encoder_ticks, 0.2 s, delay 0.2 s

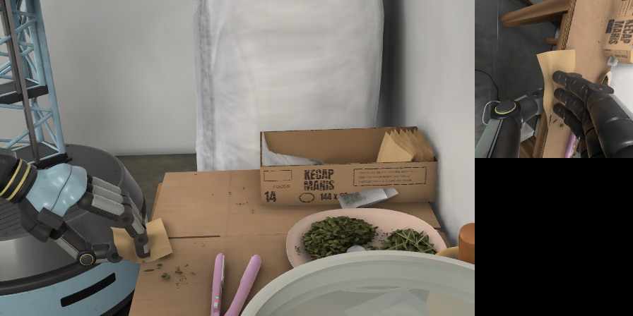R joints 26 68 -3 102 84 51 -167, 690 -108 12, 37 65 -66, 34 57 75, 0, tips 0 -14 176, 30 6 179, 0 10 180, -30 10 179. Torso joints 317. Camera 1434 -544 519, -68 61 -41, 68 73 -5
2348,2826,2018,3207,3006,2631,151,0,0,-14,176,30,6,179,0,10,180,-30,10,179,317

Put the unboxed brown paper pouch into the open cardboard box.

2349,2818,2016,3215,3004,2629,152,0,0,-5,173,30,-1,177,0,1,177,-30,1,177,317
